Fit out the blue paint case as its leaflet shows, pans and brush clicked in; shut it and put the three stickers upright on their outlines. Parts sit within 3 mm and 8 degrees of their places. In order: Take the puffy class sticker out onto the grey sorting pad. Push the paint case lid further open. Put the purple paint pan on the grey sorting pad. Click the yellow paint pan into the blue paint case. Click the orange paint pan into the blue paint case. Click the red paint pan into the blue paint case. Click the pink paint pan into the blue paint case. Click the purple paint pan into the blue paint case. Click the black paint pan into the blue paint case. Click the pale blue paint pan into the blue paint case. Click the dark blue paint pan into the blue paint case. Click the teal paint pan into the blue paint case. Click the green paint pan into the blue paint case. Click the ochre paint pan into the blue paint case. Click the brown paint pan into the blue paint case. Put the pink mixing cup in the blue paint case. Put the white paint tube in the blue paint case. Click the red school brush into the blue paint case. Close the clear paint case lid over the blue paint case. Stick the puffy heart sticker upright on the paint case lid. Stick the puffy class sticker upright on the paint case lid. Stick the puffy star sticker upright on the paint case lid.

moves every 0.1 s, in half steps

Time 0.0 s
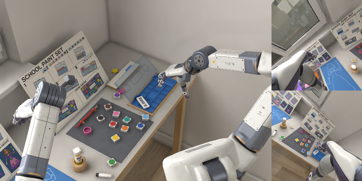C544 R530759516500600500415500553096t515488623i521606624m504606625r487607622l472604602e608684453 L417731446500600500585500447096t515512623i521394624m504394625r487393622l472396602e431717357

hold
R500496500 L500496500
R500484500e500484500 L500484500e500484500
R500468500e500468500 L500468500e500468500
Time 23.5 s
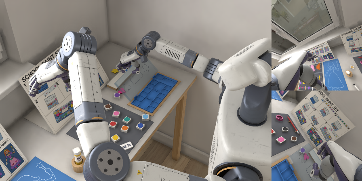C544 R483803592500600501401500517018t517524606i517571608m506543574r490540566l479539560e578766551 L433703456500600500598500480096t515512623i521394624m504394625r487393622l472396602e478689377

R499500553500536500500
R497500554500536500500
R499504551498536500500
R499514543500530500500
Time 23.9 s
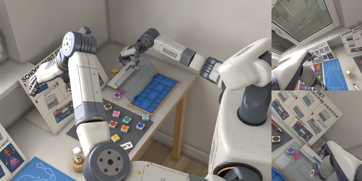C544 R483803603500600500410500543018t517524606i517571608m506543574r490540566l479539560e574765551 L433703456500600500598500480096t515512623i521394624m504394625r487393622l472396602e478689377

R499526531500522500500
R498534519500512500500
R499534506
R500532500
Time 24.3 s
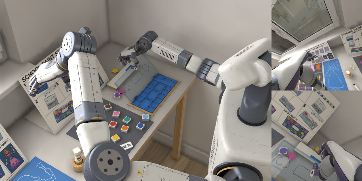C544 R483810608500600499415501552018t517524606i517571608m506543574r490540566l479539560e571766550 L433703456500600500598500480096t515512623i521394624m504394625r487393622l472396602e478689377

R502530500
R500522500
hold
hold
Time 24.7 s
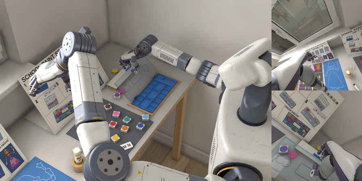C544 R483814608500600500414500552018t517524606i517571608m506543574r490540566l479539560e570768549 L433703456500600500598500480096t515512623i521394624m504394625r487393622l472396602e478689377

R502498500
R513496493
R524492487
R529482483
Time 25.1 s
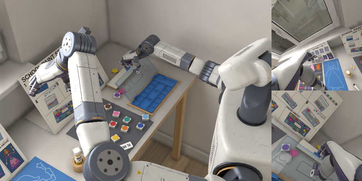C544 R486812606500600500414500552018t517524606i517571608m506544574r490540566l479539560e574768549 L433703456500600500598500480096t515512623i521394624m504394625r487393622l472396602e478689377

R533472481
R536470478500500500500
R536472478
R538472477
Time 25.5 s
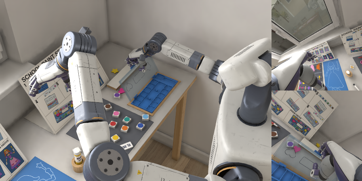C544 R493806601500600500414500552018t517524606i517571608m506544574r490540566l479539560e584767550 L433703456500600500598500480096t515512623i521394624m504394625r487393622l472396602e478689377

R540476477
R542482477
R542486475
R543492474
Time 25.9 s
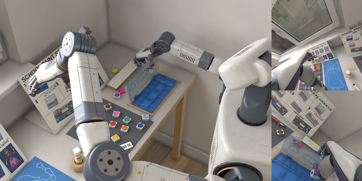C544 R502802596500600500414499552018t517524606i517571608m506544574r490540566l479539560e595767548 L433703456500600500598500480096t515512623i521394624m504394625r487393622l472396602e478689377

R543494474
R537498480
R525500484
R514502491
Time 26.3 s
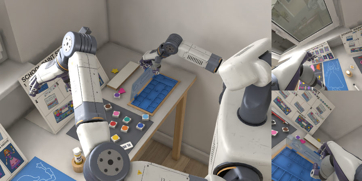C544 R509802592500600500414500552018t517524606i517571608m506543574r490540566l479539560e603769545 L433703456500600500598500480096t515512623i521394624m504394625r487393622l472396602e478689377

hold
R497494503
R491484506
R491468504
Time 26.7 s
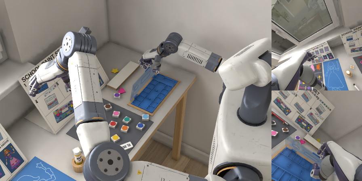C544 R508800592500600500414500552018t517524606i517571608m506543574r490540566l479539560e602768546 L433703456500600500598500480096t515512623i521394624m504394625r487393622l472396602e478689377

R494462501
R500474500
hold
R500498500
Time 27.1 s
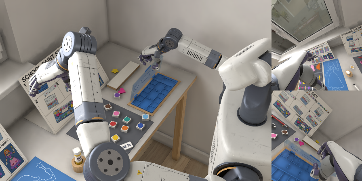C544 R508795592500600500414500552018t517524606i517571608m506543574r490540566l479539560e602766547 L433703456500600500598500480096t515512623i521394624m504394625r487393622l472396602e478689377

R500500500
hold
Rt500498504i500503506m500500504
Rt501489513i501514514m499501520
Rt502476517i503526516m499522542
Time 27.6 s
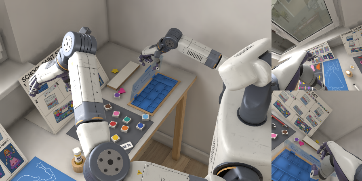C544 R508795592500600500414500552030t518517616i517581620m505543589r490540566l479539560e602766547 L433703456500600500598500480096t515512623i521394624m504394625r487393622l472396602e478689377

Rt498470512i503526509m500555544
Rt498477503i506518501m501553527
Rt498489499m501537507
Rt499495499m501517500
